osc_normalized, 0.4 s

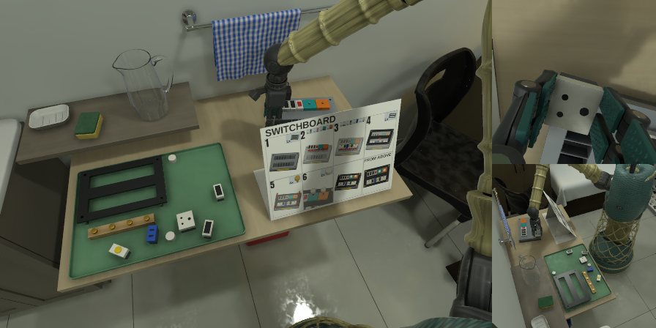R 662 -544 105, 0 1 -100, 59 -81 -1, 46. Base. Camera 367 64 800, 31 -47 -82, -83 -55 0

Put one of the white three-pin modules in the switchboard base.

[-0.147, -0.313, -0.067, 0.001, -0.001, 0.020, 0.39, 0.000, 0.000, 0.000]
